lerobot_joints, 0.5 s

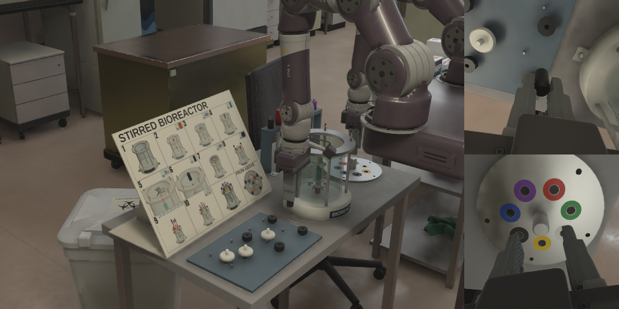R joints 16 51 31 94 -1 4 -33, 389 -284 80, 0 0 -100, 30 -95 0, 45. L joints -9 37 44 105 1 -7 17, 327 145 106, 1 0 -100, 14 -99 0, 16. Torso joints 840. Base. Camera -407 1241 782, 59 -70 -40, -76 -65 0
{"right_j1.pos": 16.2, "right_j2.pos": 51.1, "right_j3.pos": 30.6, "right_j4.pos": 93.9, "right_j5.pos": -1.0, "right_j6.pos": 4.5, "right_j7.pos": -32.8, "right_grip.pos": 47, "left_j1.pos": -9.4, "left_j2.pos": 36.8, "left_j3.pos": 43.6, "left_j4.pos": 105.4, "left_j5.pos": 0.8, "left_j6.pos": -6.7, "left_j7.pos": 17.0, "left_grip.pos": 17, "t1.pos": 840.0, "forward.pos": 0.0, "left.pos": 0.0, "turn_left.pos": 0.0}

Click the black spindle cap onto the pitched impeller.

{"right_j1.pos": 16.2, "right_j2.pos": 51.2, "right_j3.pos": 30.6, "right_j4.pos": 93.8, "right_j5.pos": -1.1, "right_j6.pos": 4.5, "right_j7.pos": -32.8, "right_grip.pos": 47, "left_j1.pos": -16.0, "left_j2.pos": 16.4, "left_j3.pos": 37.9, "left_j4.pos": 115.0, "left_j5.pos": -1.0, "left_j6.pos": 10.2, "left_j7.pos": 25.2, "left_grip.pos": 10, "t1.pos": 839.9, "forward.pos": 0.0, "left.pos": 0.1, "turn_left.pos": 0.0}
